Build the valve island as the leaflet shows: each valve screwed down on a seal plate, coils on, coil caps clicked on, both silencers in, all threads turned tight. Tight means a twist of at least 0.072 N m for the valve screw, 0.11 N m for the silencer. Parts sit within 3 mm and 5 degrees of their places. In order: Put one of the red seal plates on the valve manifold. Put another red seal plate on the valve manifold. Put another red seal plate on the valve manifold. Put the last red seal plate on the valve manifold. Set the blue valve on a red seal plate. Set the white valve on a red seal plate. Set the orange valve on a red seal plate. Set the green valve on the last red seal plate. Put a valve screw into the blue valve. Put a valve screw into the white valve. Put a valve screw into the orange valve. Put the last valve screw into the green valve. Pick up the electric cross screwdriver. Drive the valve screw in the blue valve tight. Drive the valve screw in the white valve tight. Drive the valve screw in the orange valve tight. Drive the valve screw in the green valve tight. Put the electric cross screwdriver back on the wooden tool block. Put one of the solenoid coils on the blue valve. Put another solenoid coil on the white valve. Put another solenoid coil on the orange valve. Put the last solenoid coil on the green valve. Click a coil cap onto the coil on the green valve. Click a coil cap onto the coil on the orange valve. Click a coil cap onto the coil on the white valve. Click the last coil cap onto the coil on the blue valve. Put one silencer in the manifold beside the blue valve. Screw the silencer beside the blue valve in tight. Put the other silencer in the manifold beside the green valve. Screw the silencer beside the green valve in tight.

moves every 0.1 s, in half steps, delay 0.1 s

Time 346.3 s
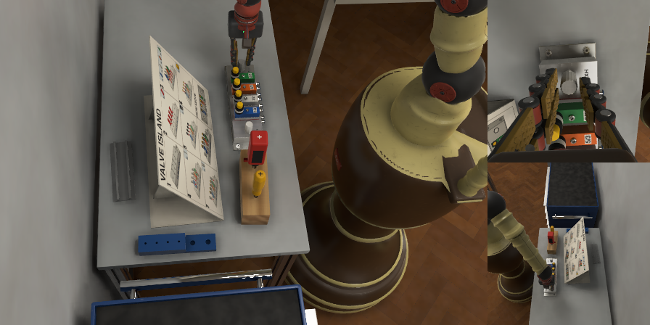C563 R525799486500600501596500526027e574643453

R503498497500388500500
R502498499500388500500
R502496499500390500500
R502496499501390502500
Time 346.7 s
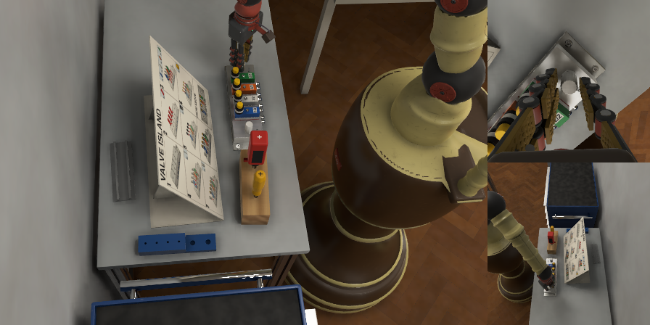C563 R525799486500600500546500589027e574643453

R503496497501388502500
R503496497502388499500
R502496499502390499500
R502498499500390500500
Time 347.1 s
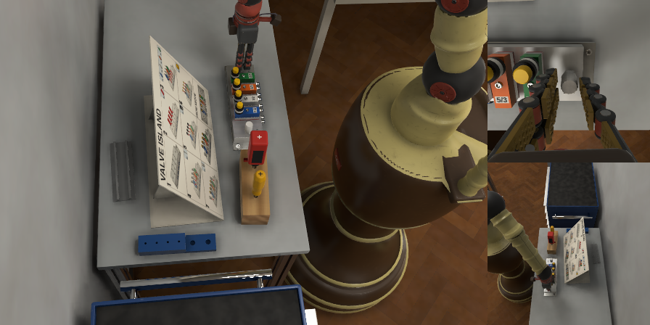C563 R525799485500600500466500594027e574643453

R502498499500388500500
R502496499501388502500
R503496497501388502500
R503496497502396499489
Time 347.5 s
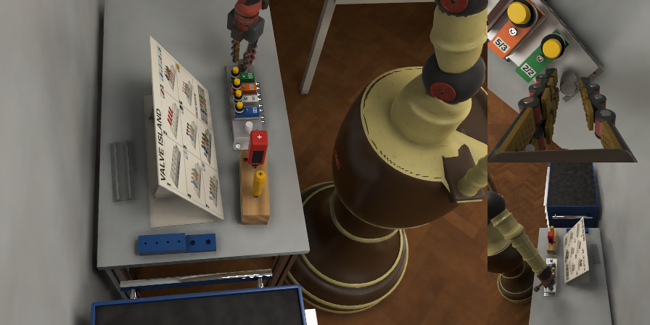C563 R525799486499600500412499548027e574643453

R502496499502434499500
R502496499500474500500
hold
hold
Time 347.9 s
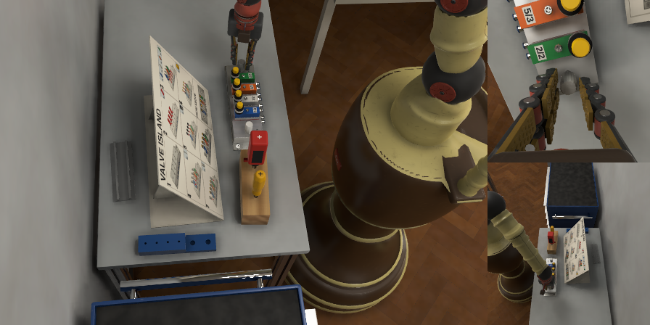C563 R525799486500600500400500510021e574643453

hold
hold
R503496497500500500495
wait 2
R503496497500546500500
R503496497500592500500
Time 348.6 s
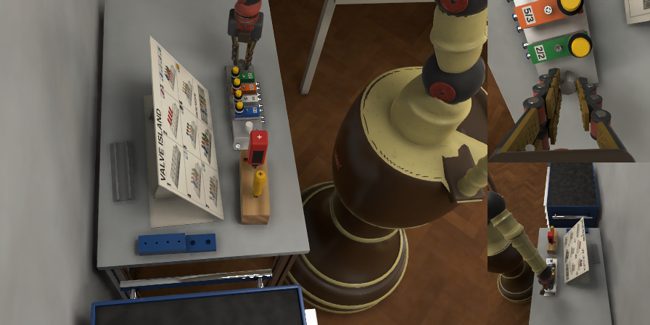C563 R525799486500600500400500510020e574643453

R503496497500610500500
R503496497500612500500
R503496497498612501500
R503496497498612501500
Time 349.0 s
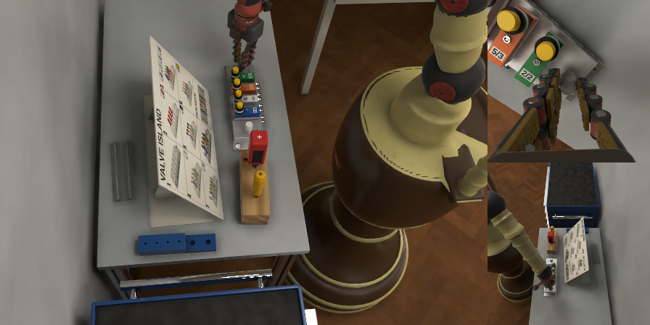C563 R525799486500600500433500574020e574643453

R503496497500612500500
R503496497500612500500
R503496497498612501500
R503496497498612501500
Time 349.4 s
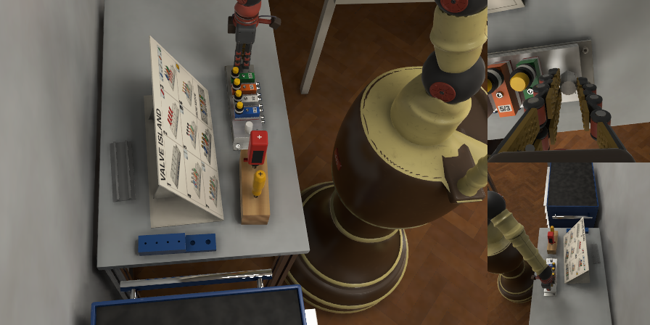C563 R525799486500600501509499600020e574643453

R503496497498614501500
R502496496498612501500
R502496496498612501500
R502496496498612501500
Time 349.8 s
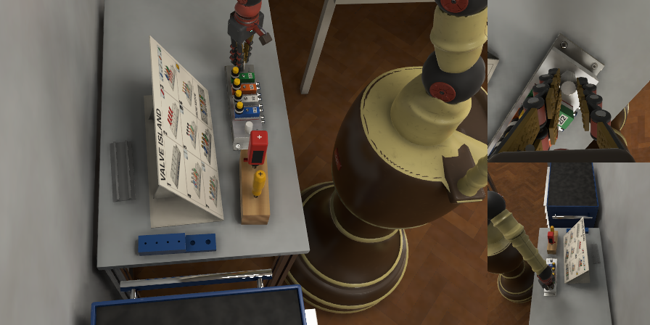C563 R525799486500600501580500560020e574643453

R502496496498612501500
R502494496498612501500
R502494496498612501500
R502494496498612501500
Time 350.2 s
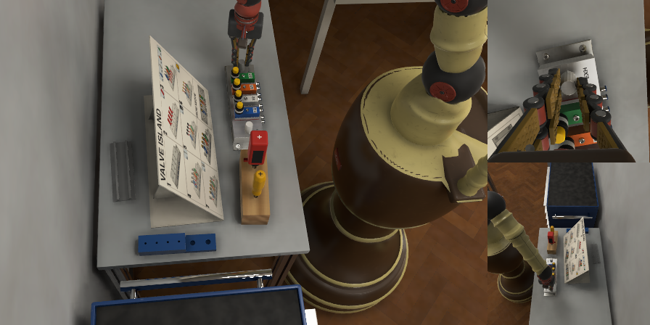C563 R525799486500600501598500482020e574643453

R500494497500612500500
R500494497500612500500
R500494497500612503500
R500494497500612503500
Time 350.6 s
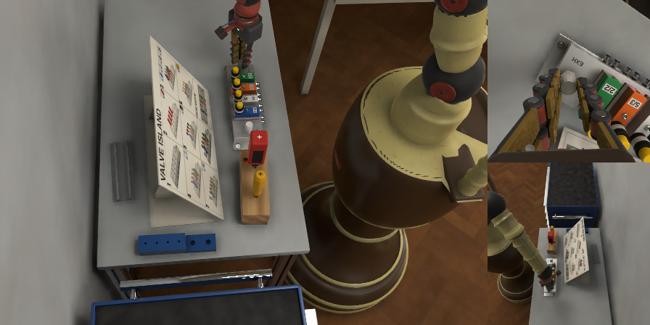C563 R525799486501600500553500415020e574643453

R500494497500612500500
R500494497500606500510
R502494499500568500507
R502494499500528503500
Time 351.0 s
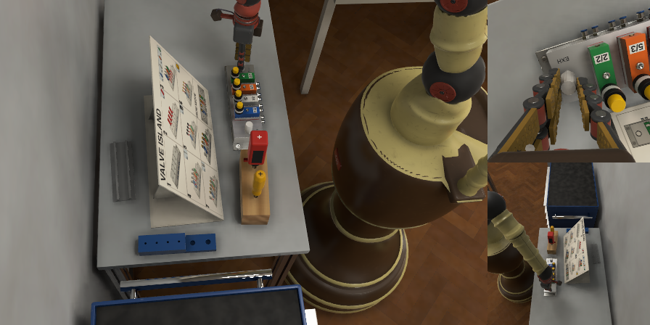C563 R525799486501600500468500405020e574643453

hold
R502494499500500500500
hold
hold
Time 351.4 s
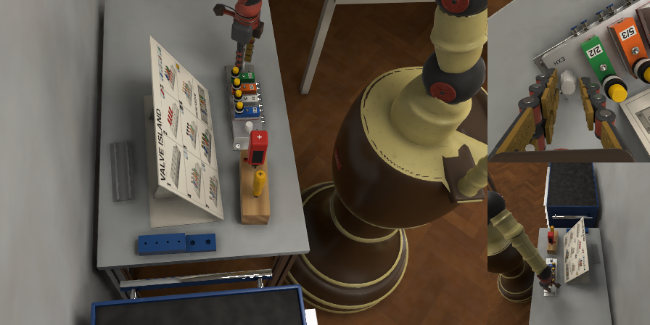C563 R525799485500600500463500407027e574643453

hold
hold
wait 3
R503496497
hold
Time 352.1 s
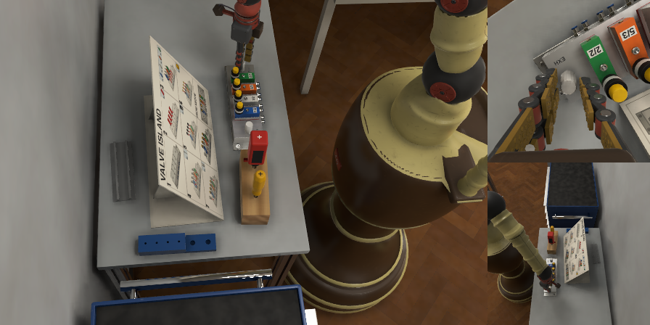C563 R525799485500600500463500407027e574643453

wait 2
R503496497500454500500
R502496499500408500500
R502496499500390500500
R502498499500388500500
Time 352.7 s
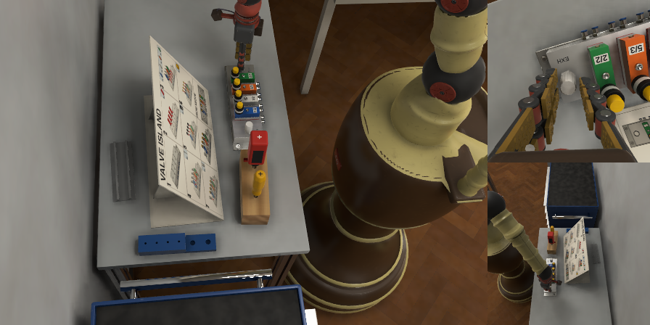C563 R525799485500600500505500400027e574643453

R503498497500388500500
R503496497501388502500
R502496499501388502500
R502496499502388499500
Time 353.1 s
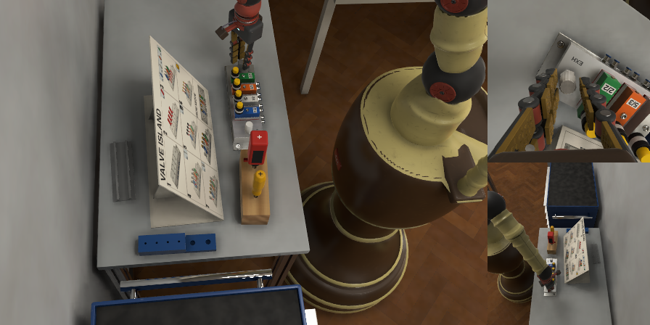C563 R525799485500600500577500437027e574643453

R502496499502388499500
R502496499500388500500
R504496499500390500500
R504498499500390500500
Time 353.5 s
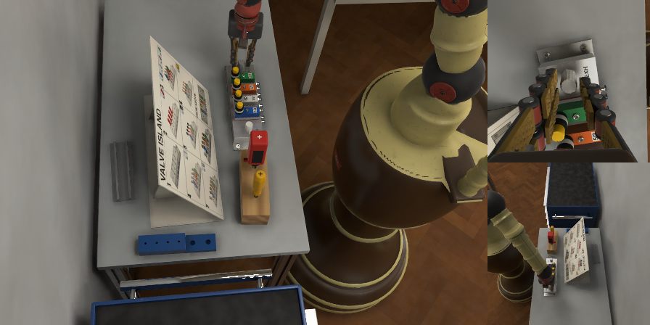C563 R525799485500600501600500504027e574643453

R502496499500388500500
R502496499502388499500
R502496499502388499500
R503498497500388500500
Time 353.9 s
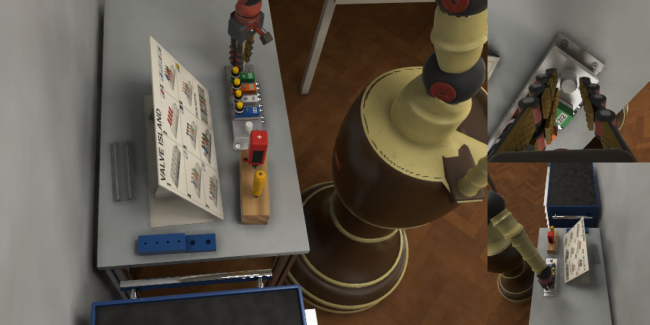C563 R525799486500600501565500576027e574643453

R502496499500388500500
R502496499500388500500
R502496499500388500500
R503498497501388502500
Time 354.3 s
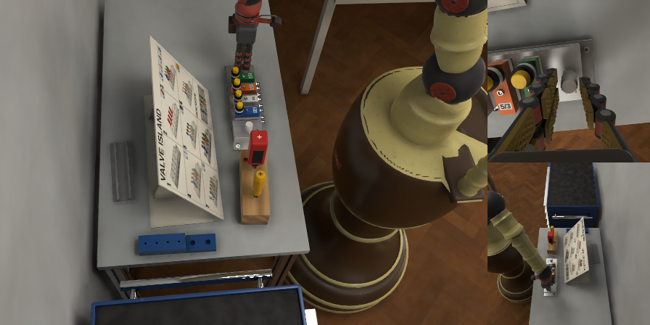C563 R525799485500600500477500597027e574643453

R503496497501388502500
R503496497502388499500
R502496499502388499500
R502498499500396500489
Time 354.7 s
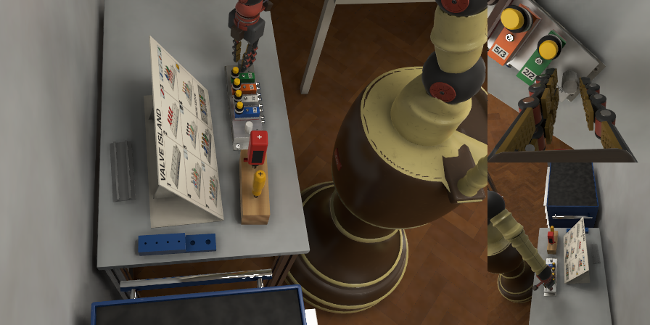C563 R525799485500600500418500558027e574643453

R502496499500434500500
R502496499500474500500
hold
hold
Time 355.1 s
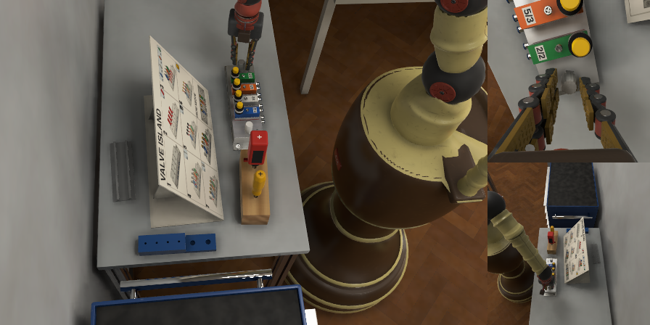C563 R525799485500600500401500510027e574643453

hold
hold
hold
R503496497501500502495
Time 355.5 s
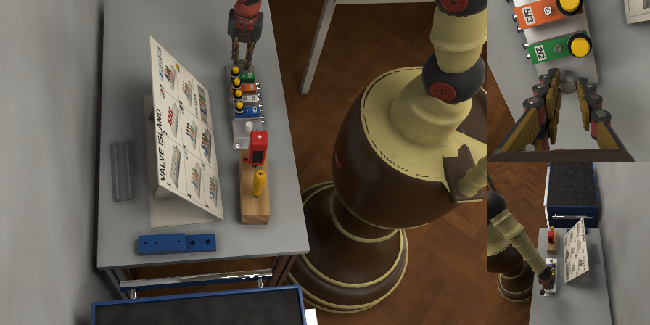C563 R525799485500600500401500511020e574643453

hold
R503496497500500500500
hold
hold
R504496499500546500500
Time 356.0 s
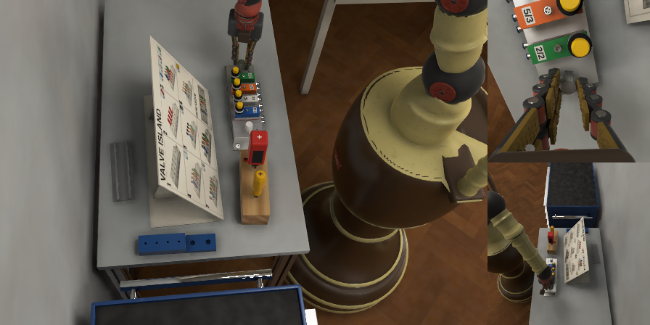C563 R525799485499600500401500511020e574643453

R504496499500592500500
R503496497500610500500
R503496497500612500500
R504496499498612501500
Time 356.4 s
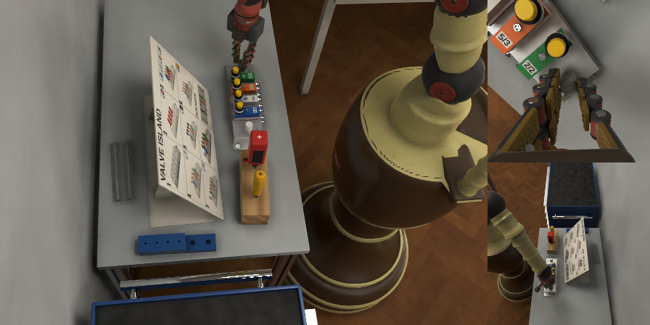C563 R525799486500600501426499567020e574643453

R506496498498612501500
R505496496498614501500
R505496496500614500500
R505496496499612498500
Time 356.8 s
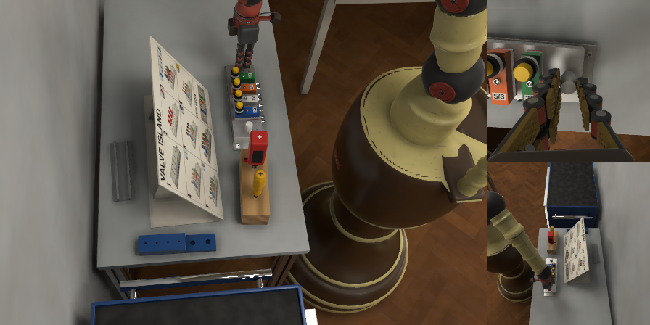C563 R525799486499600501500499600020e574643453

R505496496497612500500
R505496496498612501500
R505496496498612501500
R505496496498614501500
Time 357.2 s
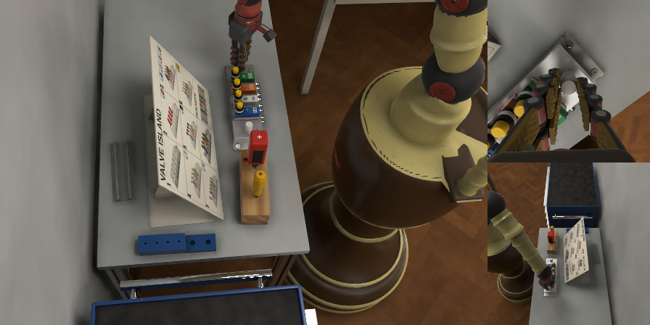C563 R525799486499600501566500575020e574643453

R505496496497614500500
R503496495497612500500
R503496495498612501500
R502496496500612500500
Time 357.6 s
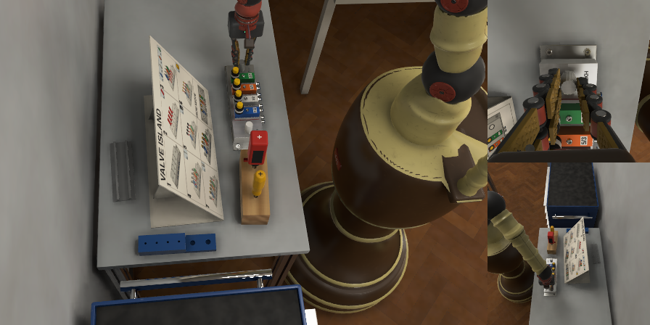C563 R525799486500600501600500502020e574643453

R502494496500612500500
R503494497498614501500
R503494497498614501500
R503494497498612501500
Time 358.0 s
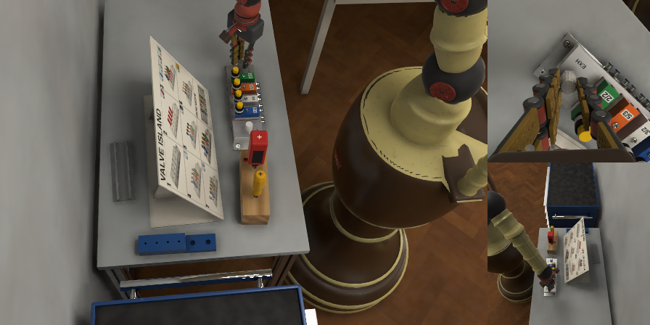C563 R525799486500600500561500421020e574643453

R503494497500612500500
R503494497500612500500
R503494497500606500510
R503494497500570500507
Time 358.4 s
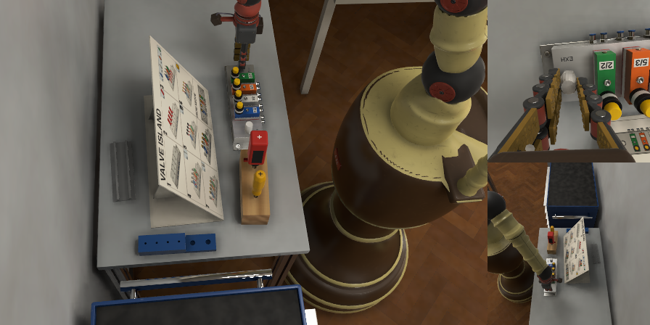C563 R525799486500600500485500401020e574643453

R503494497500528500500
hold
hold
hold
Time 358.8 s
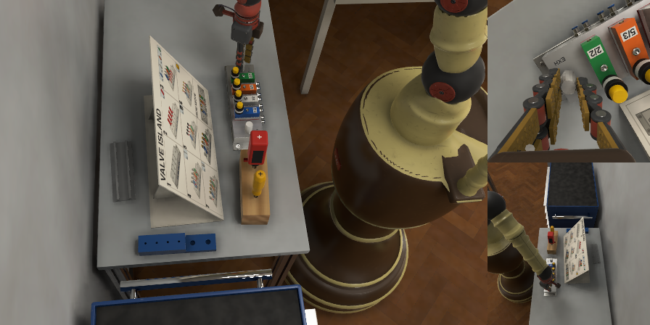C563 R525799486500600500464500407020e574643453

hold
hold
hold
hold
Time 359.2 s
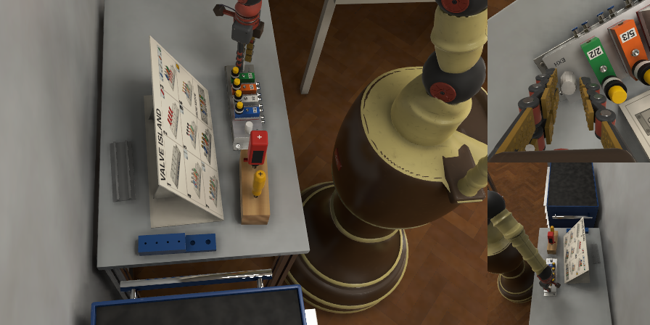C563 R525799485500600500464500407027e574643453

hold
R502496499500454500500
R503496497500408500500
R503496497500390500500
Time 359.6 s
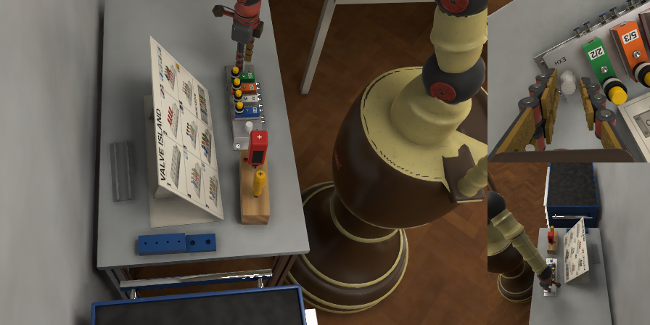C563 R525799485500600500476500403027e574643453

R502496499500390500500
R502496499500388500500
R502498499500388500500
R503498497501388502500
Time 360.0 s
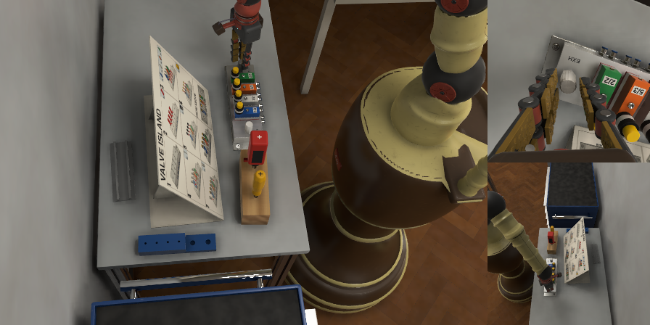C563 R525799485500600500563500422027e574643453

R503496497501388502500
R502494499500388500500
R502496499502388499500
R503498500502388499500
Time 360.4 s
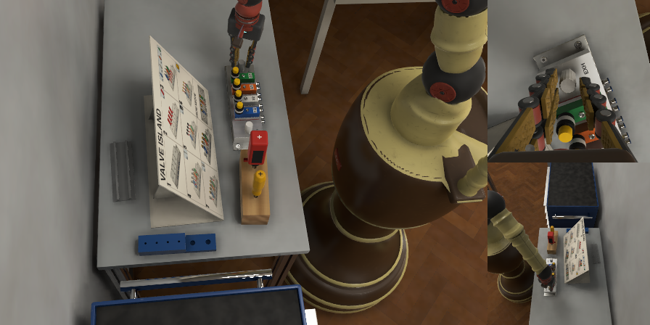C563 R525799485500600500600500494027e574643453

R503498497500388500500
R502496499500388500500
R502496499500390500500
R502496499502390499500
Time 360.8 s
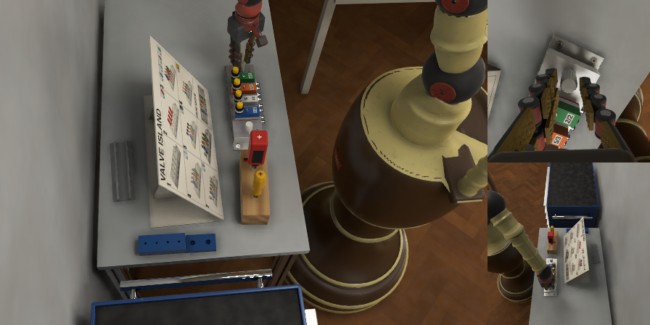C563 R525799485500600500578500562027e574643453

R503496497502388499500
R503496497500388500500
R502496499500388500500
R502498499500388500500
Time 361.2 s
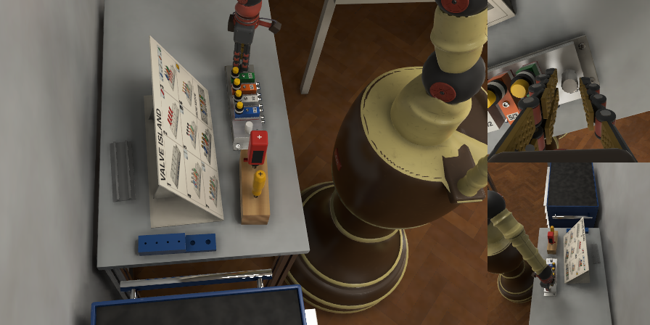C563 R525799485500600500498500600027e574643453

R502498499500388500500
R502496499501388502500
R502496499501388502500
R503496497502388499500
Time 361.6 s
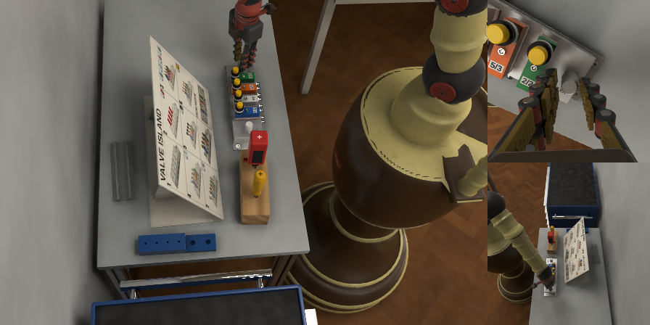C563 R525799485499600500424499566027e574643453

R503496497502396499489
R502496499500434500500
R502496499500474500500
hold
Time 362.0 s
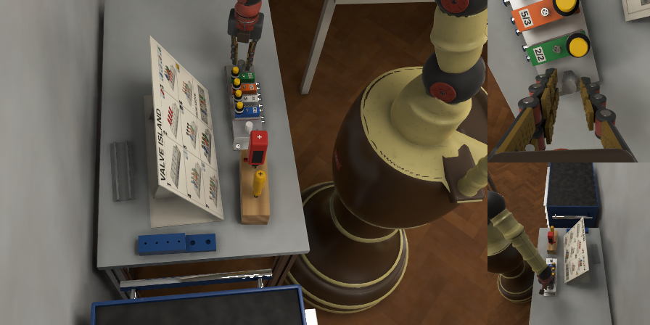C563 R525799485500600500401500511027e574643453

hold
hold
hold
R504496499500500500495
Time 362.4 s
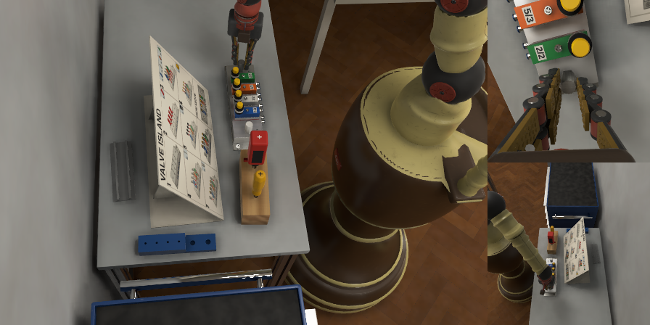C563 R525799485500600500401500510020e574643453

hold
hold
R503496497500546500500
R503496497500592500500
